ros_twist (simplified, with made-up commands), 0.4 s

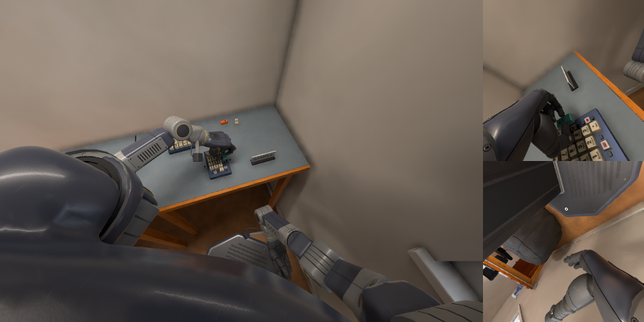R 108 -149 656, -73 -62 27, -19 -19 -96, 96, tips 15 -12 123, 21 106 124, 4 106 125, -13 107 122, -28 104 102. L 430 221 852, 4 -5 -100, -65 76 -7, 5, tips 18 -31 107, 18 -59 108, 6 -44 66, -10 -41 60, -21 -40 54. Base. Camera 96 25 1438, 49 18 -86, 34 -94 0

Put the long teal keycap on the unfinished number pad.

right_twist: {linear: {x: 0.000, y: 0.000, z: 0.000}, angular: {x: 0.00, y: 0.00, z: 0.00}}
right_gripper: {position: 0.096}
right_thumb: {thumb_x: 0.000, thumb_y: 0.000, thumb_z: 0.000}
right_index: {index_x: 0.000, index_y: 0.000, index_z: 0.000}
right_middle: {middle_x: 0.000, middle_y: 0.000, middle_z: 0.000}
right_ring: {ring_x: 0.000, ring_y: 0.000, ring_z: 0.000}
right_little: {little_x: 0.000, little_y: 0.000, little_z: 0.000}
left_twist: {linear: {x: -0.008, y: 0.015, z: -0.028}, angular: {x: 0.01, y: 0.01, z: 0.06}}
left_gripper: {position: 0.000}
left_thumb: {thumb_x: 0.000, thumb_y: 0.000, thumb_z: 0.000}
left_index: {index_x: 0.000, index_y: 0.000, index_z: 0.000}
left_middle: {middle_x: 0.000, middle_y: 0.000, middle_z: 0.000}
left_ring: {ring_x: 0.000, ring_y: 0.000, ring_z: 0.000}
left_little: {little_x: 0.000, little_y: 0.000, little_z: 0.000}
cmd_vel: {linear: {x: 0.000, y: 0.000}, angular: {z: 0.000}}
